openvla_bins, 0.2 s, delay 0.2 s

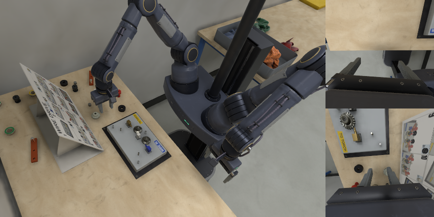R -267 -3 1041, -14 63 76, -78 40 -47, 42. L 217 237 887, -14 63 77, -52 -71 48, 110. Base. Camera 1791, 15 -63 -77

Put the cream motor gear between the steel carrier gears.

116 135 143 129 130 130 97 128 128 128 128 128 128 255 128 128 128
